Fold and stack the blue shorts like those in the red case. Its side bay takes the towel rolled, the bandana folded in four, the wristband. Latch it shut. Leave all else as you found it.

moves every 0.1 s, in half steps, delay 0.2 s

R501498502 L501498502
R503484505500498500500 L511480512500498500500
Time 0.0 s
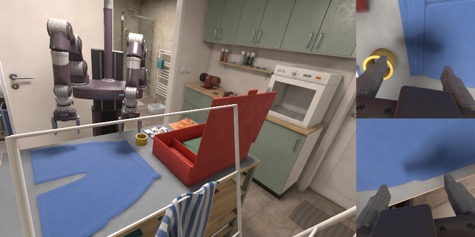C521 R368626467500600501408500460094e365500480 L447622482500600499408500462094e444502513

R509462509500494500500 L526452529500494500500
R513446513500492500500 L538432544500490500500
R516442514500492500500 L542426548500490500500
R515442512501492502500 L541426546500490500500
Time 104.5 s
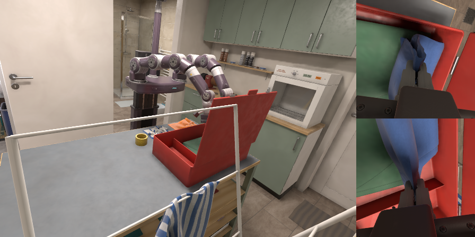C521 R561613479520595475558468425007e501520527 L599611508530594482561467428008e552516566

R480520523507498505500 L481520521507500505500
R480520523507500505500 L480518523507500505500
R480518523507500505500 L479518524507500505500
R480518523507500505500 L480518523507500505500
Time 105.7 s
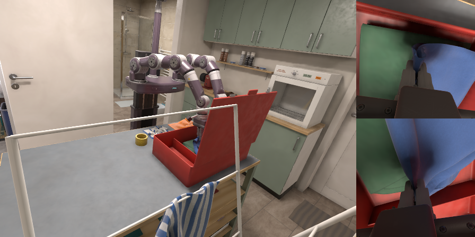C521 R551626493510599489561485422007e502521528 L588624522520598495563484424008e551518566

R482510522504500503500 L482510522
R481508521504500503500 L483510520504500503500
R481508521504500503500 L483508520504502503500
R483508520504500503500 L483508520504500503500
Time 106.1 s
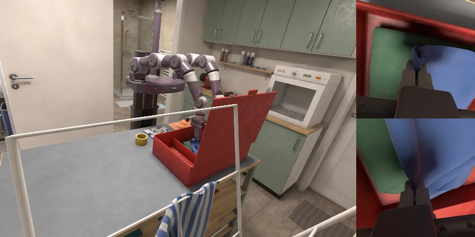C521 R547629497508599491561488422007e502521529 L585627526517598498564487424008e551518566

R483508520504500503500 L483506520504500503500
R485506519 L485506519
R485506519503500501500 L487506518503500501500
R487504518504500503500 L487506518
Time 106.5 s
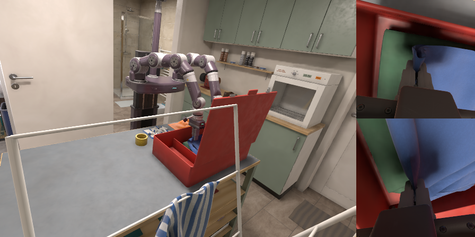C521 R544631501506600493561491421007e502520529 L582629530516599500564490423008e550518566

R488504515 L486504516502500504500
R489502510
L496498504
hold
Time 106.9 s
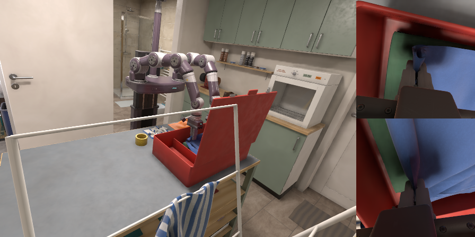C521 R541632505505600495561493421007e503519530 L579631533514599502564492423008e550517567

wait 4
L496498502
hold
hold
hold
R497500504 L496498504
R496502506 L494500505
R493502508 L493502508
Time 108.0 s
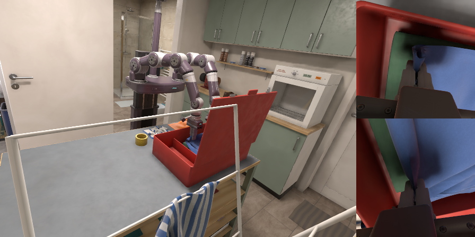C521 R541632505505600495561493421007e503519530 L579631533514599502564492423008e550517567

R493502508 L493504508
R493502508 L493504508
R493504508500500500523 L493504508500500500522
R494502505 L495500507
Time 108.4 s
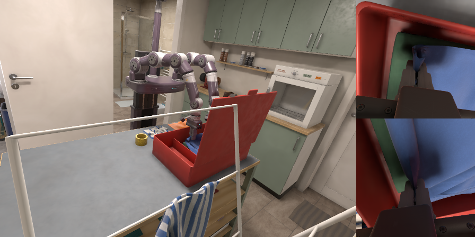C521 R541633506505600495561493421007e503519531 L578632534514599502564492423008e550517567

R496498504501500502500 L496498504502500499500
R496496504 L496498504503500501500
R495498507503500501500 L494498505
R493498508 L493498508501500502500
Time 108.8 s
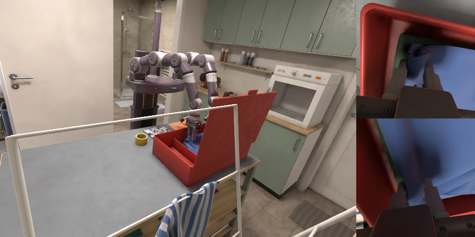C521 R540634507504600495561493421030e503519531 L577632535514599502564492423030e549517567

R493498508503500501500 L493498508503500501500
R494498505 L495496507503500501500
R496496504501500502500 L496496504
R496486504 L496486504
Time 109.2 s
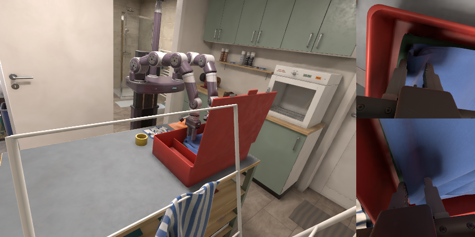C521 R539634508504600497561495421030e503519531 L576633537513599504564494423030e549517567

R496474504 L496474504
R494464505 L496464504
R496458504 L496458504
R496454504 L495454507
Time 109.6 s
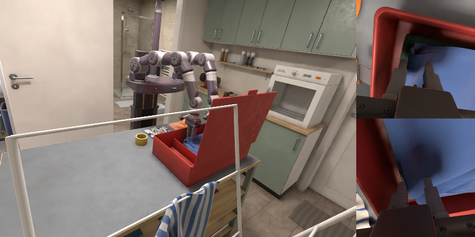C521 R538631509503600497561496421030e502516532 L576630537513599504564495423030e549514567

R496450504 L496450504
R494448505 L496448506
R494446505 L496446506
R496446504 L496446504
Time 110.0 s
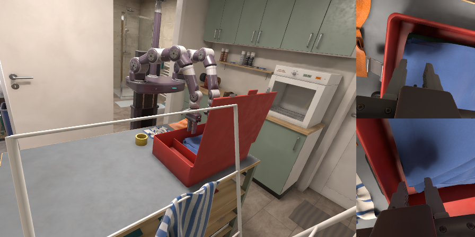C521 R537622510503600497561496421030e500508533 L575620538513599504564495423030e547506570

R497446504 L496446504
R498448501 L498448501
R498450501500500500500 L498450501500500500500
R498454501499500498500 L498454501497500499500
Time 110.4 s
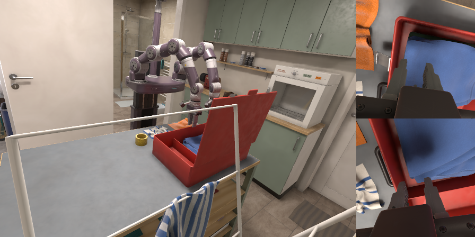C521 R537610510503600497561496421030e496500536 L575609539513599504564494423030e545498574

R498458501496500497500 L499458503
R498462501 L499464503499498498500
R498468501 L498468501498500496500
R498482501499500498500 L498482501
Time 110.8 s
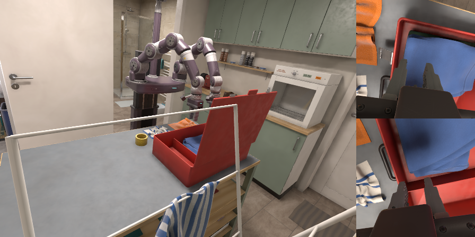C521 R537601510504600496561494421030e493493538 L575599539513599503564493423030e543491578

hold
hold
hold
B499499501
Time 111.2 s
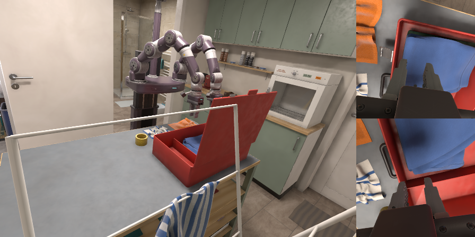C521 R537597510505600495561493421030e491490539 L575595539515599502564492423030e542488580

R496498502 B494495508
B485486521
B474476537
L487492505 B465467549
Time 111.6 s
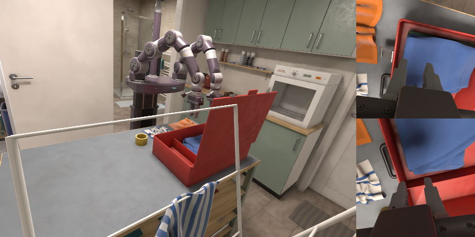C521 R537597511505600495562493422030e491490539 L575596540515599502564492424030e541488580

B459462557
B456459561
B457460561
B461462557
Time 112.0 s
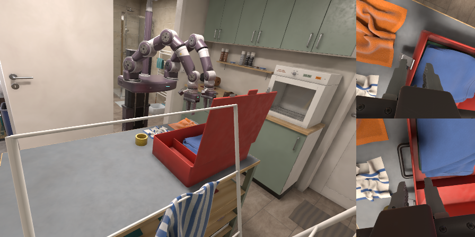C521 R531597524506600496572493431030e481490546 L564595558514599504574492433030e525488593

B468469547
B476478534
B487489518
hold
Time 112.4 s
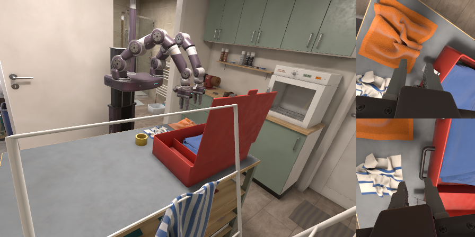C521 R521597538507600497582493444030e470491552 L549595578514599506584492446030e505489606

hold
hold
hold
hold
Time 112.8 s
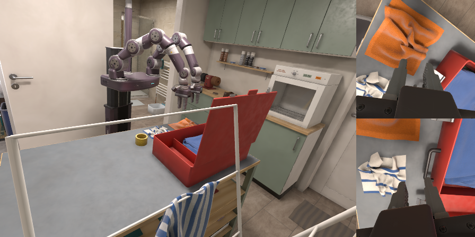C521 R520597541507600497584493446030e468490553 L546595581514599507586492449030e501488608

hold
hold
hold
hold
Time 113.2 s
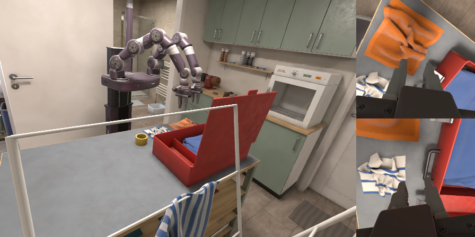C521 R520597541507600497584493446030e467490553 L546595581514599507586492449030e501488608

R496498493500508500500 L496500504500508500500
R491498487502516499500 L488498508501514502500
R490498485502520499500 L488498511499518503500
R492498484503522501503 L488500511499520503503
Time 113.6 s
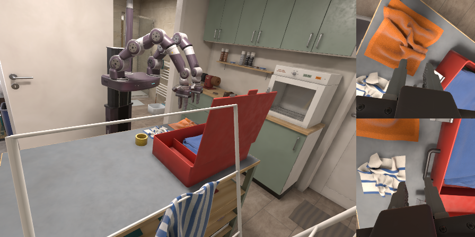C521 R520597540506600497583493444030e467490553 L546596581513599507585492447030e501488608

R493498481503524501500 L488502511499520503500
R495500482502524499500 L488502511499522503500
R494500483502524499500 L488502511500522504500
R492500484503526501500 L486502512502524504500
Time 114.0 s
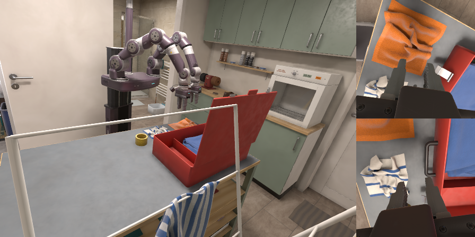C521 R518597537506600498573494432033e467490550 L544596584512599505576493436033e501487610

R495500485503528501500 L483502511501524502500
R495500487503528501500 L483504511499526503500
R495498487502528499503 L483506511500526504500
R495500487502530499500 L483506511500528504503
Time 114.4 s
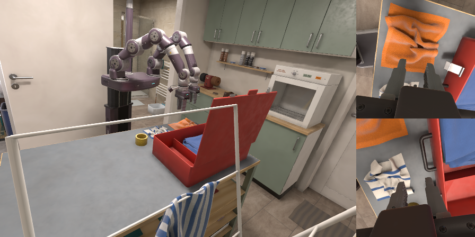C521 R518597533505600498558496419033e467491548 L541597586511599503564495423033e500486611

R496500488503532501500 L482506509500528504500
R496502491503532501500 L480506510500528504500
R496502493503532501500 L480506510500530504500
R496502493503532501503 L479508508500530504500
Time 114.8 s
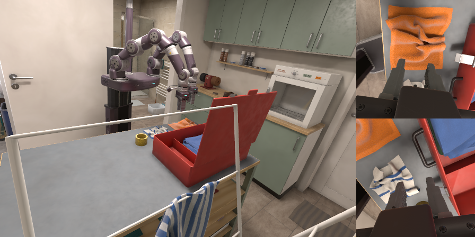C521 R517598530505600499539497408036e467491546 L538599588508600501547497412036e500485612

R499500494503534501500 L478510509500530504500
R498502496503534501500 L477510507500530504503
R497502499502534499500 L479510506500532504500
R498502501502532499500 L479510506500532504500
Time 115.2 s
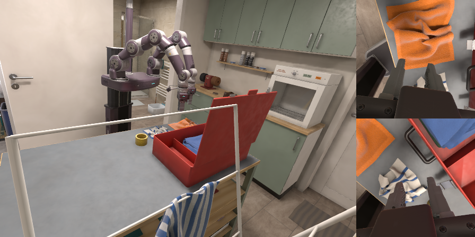C521 R517598529504600500515499401039e467492545 L534601590505600500526498403036e500485613

R500504504502528499500 L479510506500532504500
R503508510502526499503 L478510505500532504500
R505510515501526497500 L477512503499530503500
R506510517501526497500 L476512501498526501503
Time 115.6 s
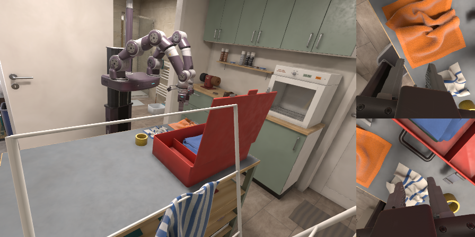C521 R517599529504600500491501400039e467493545 L530603591502600499503499400039e500486613

R508512521502524499500 L476512501500526500500
R512516523501524497500 L473514500500526500500
R513518527501524497500 L470516499500526500500
R513518527501524497500 L470516499500524500500
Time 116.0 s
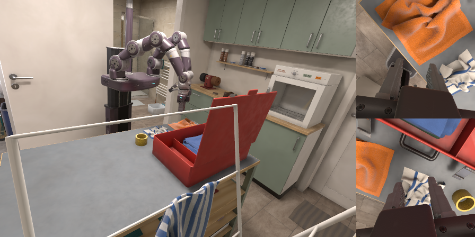C521 R519602532505600500472502404042e469495546 L525606591501600499481499402042e500487612

R514520529502524499500 L470516499500524500500
R514522529502524499500 L470518497500526500500
R516522528501524497500 L471520496500526500500
R513524525501524497503 L473520496500524500500
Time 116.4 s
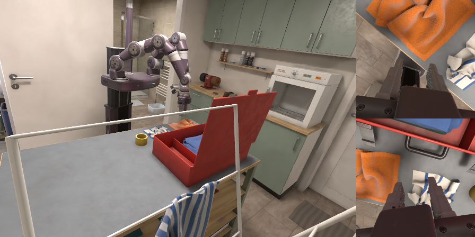C521 R522606538506600500455502411042e472498549 L519610591500600499463499407042e499488609

R512524523501524497500 L473520496500524500500
R512524523501522497500 L475522495499524498503
R512524519501520497500 L475522495500522500500
R511526517501518497500 L478522496500522500500
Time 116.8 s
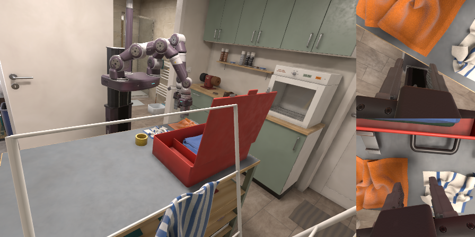C521 R526612543507600499439503420045e475503552 L514615590500600499446499416042e498491606

R508528516502514499500 L481524494500522500500
R507530514502508499500 L484524495500518500500
R508530512501506497500 L486526494500514500500
R508532512501506497500 L486528494499510498500
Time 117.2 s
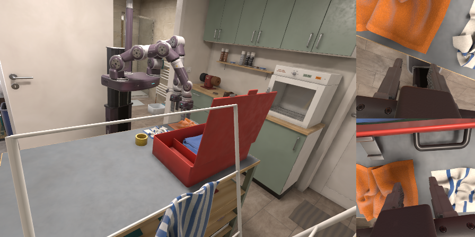C521 R529618547508600498429504429045e478508555 L509620589500600499433500426045e497495602

R506536513502506499500 L489530492499508498500
R508536512502506499500 L490532489498508501500
R507536510499506498500 L490532489498508501500
R504534509499506498500 L493532490500508500500
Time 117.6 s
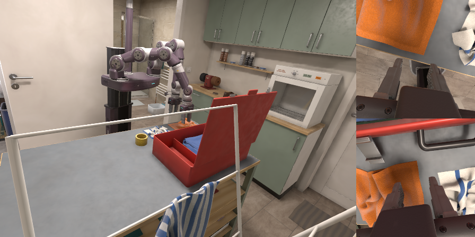C521 R531625549509600499426506433045e481515556 L507627587501600499427500432045e497501598

R504534509502506499500 L496532491500506500500
R504534509502504499500 L495530489500506500500
R504532507501504497500 L495530489499506498500
R504526507501504497500 L496526491499506498500
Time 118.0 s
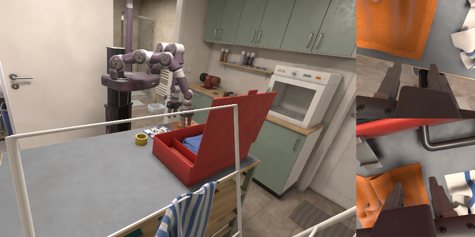C521 R533633551509600499423506436045e483522557 L506634585500600499423500436045e498508594

R502516504 L497514495
hold
hold
hold
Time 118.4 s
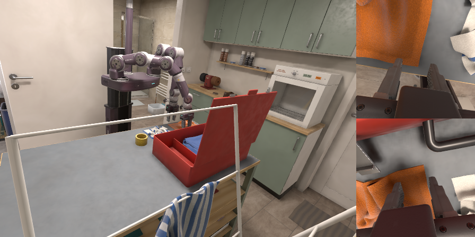C521 R534639552510600499422507438045e484528557 L505640583501600499421500439045e498513591

L498500501
hold
hold
hold
R495510498e502502499 L496510502e498512505
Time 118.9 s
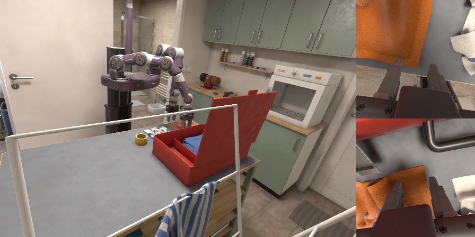C521 R534639552510600499422507438045e484528557 L505640583501600499421500439045e498513591

R492522497498500501500e503508496 L495522503501500502500e497526504
R492528497e503512501 L493526504e499530503
R495528498e503514501 L495526503500498500500e498528501
R492530497 L493528504500498500500
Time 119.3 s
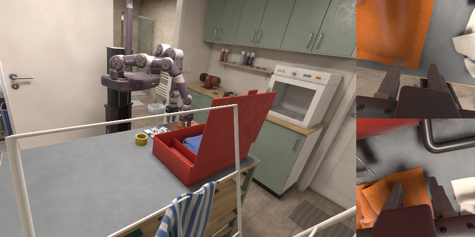C521 R533643552509600499422507438045e485530557 L504643584500600500421500439045e498516592

R492528497498500501500 L493528504
R495524498 L496522502
R498516501 L498516501
R498508501 L498508501
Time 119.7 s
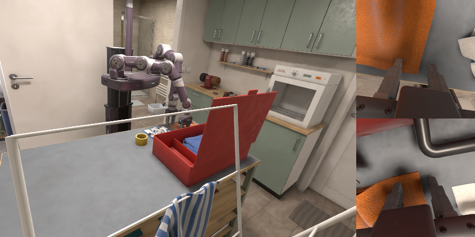C521 R532649551509600498422505438045e486535557 L503649584500600500421500438045e498522592

R498502501499500498494 L498502501500500500494
R499500503 L501504502
R502498504502500499490 L502504504500500500495
R504498504 L504502504
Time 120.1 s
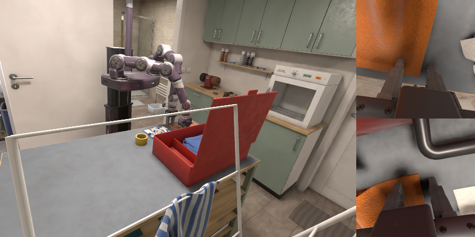C521 R532651551509600498422506438039e486537557 L504650584500600500421500438039e498524592

R504500504501500497494 L504502504501500502494
R504498504501500497500 L504504504
R503498505502500499495 L504504504500500500495
R504498504502500499500 L505502506
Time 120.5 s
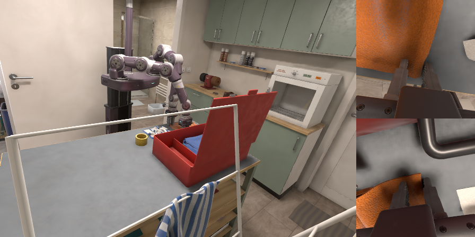C521 R533651552510599499422507438028e486538557 L504650585500600500421500438027e499524592

R504500504502500499494 L505502506500500500495
R504498504 L505504506
R503498505500500500495 L504504504500500500496
R505498506 L505504506
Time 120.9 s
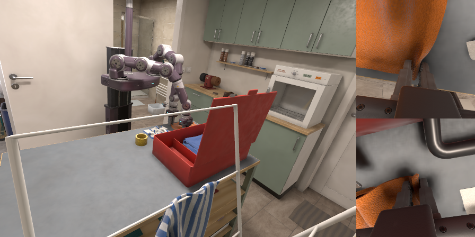C521 R534651553511599500422508438017e486538557 L506650586500600500421500438016e499524593

R504498504499500498494 L505504506501500502494
R504498504499500498494 L505504506500500500494
hold
L502504504500500500500
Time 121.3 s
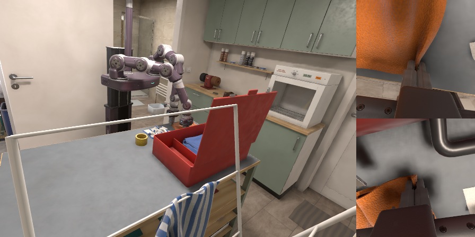C521 R535651554511599500422509438005e486538558 L507650587500600500421500438005e500524594

hold
R501498502500500500490 L500504504500500500490
hold
hold
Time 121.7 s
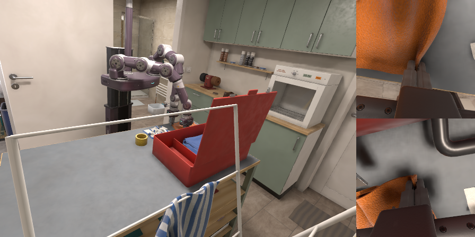C521 R535651554511599500422509438005e486539558 L507650587500600500421500438004e500524594

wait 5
R499500503
hold
R501500502
hold
hold
R500488500499500503500 L502492504
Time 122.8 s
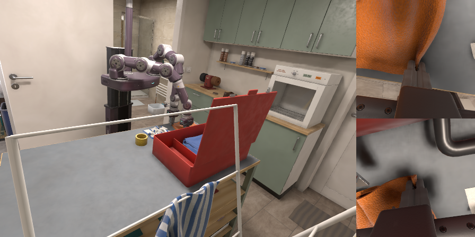C521 R535651554511599500422509438005e486539558 L507650587500600500421500438004e500524594

R500476500 L502480504
R501468502499500503500 L502472504
R498468501 L499466503
R498464501499500503500 L499464503
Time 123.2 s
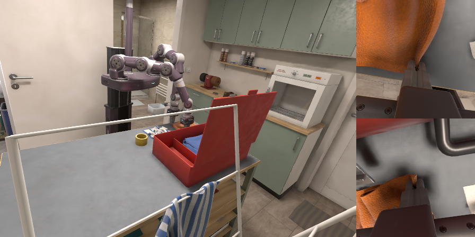C521 R536648554510599499422508438004e486537558 L508648587500600500421500438004e501522595

R497464499500502504500 L500464500
R502462499 L501462502
R500462500502500504500 L501462502
R501458502 L501460502
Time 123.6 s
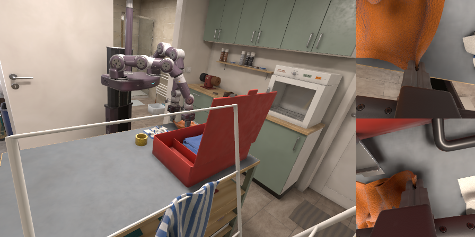C521 R536640554508600499421506439004e486531559 L508641587500600500421500438004e500515596

R499458503499500503500 L502458504
R498456501499500503500 L502456504
R498454501500502504500 L502454504500502500500
R498452501 L503452505
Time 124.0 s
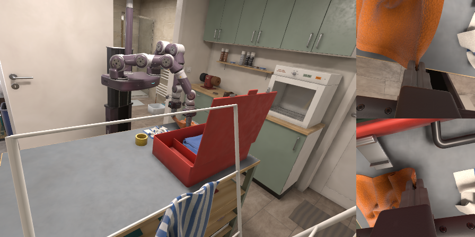C521 R536632554506600499421505438004e485525559 L509632588500600500421500438004e499507599

R499450503500504504500 L504452507500504500500
R497448504500506504500 L504450509500506500500
R496448502499508503500 L504448509500508500500
R496448500499508503500 L505448511501508502500
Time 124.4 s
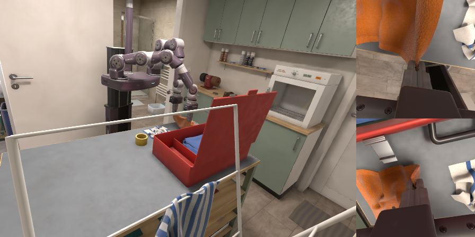C521 R537622554504600500420503440004e483518559 L510622589500600499420500440004e497498603

R494448501500508504500 L507448510501508502500
R493448499500510504500 L507450510500510500500
R491450500502512504500 L507452510502510499500
R488454499501512502500 L506454508502512499500
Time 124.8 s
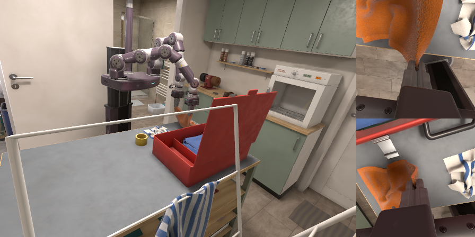C521 R536611555501600499417501445004e481511559 L512611591500600499417499445004e494489609

R487456497501512502500 L505456506500514500500
R486458494501514502500 L504458507500514500500
R484460495500516500500 L505458506500516500500
R479460495500520500500 L505460506502518499500
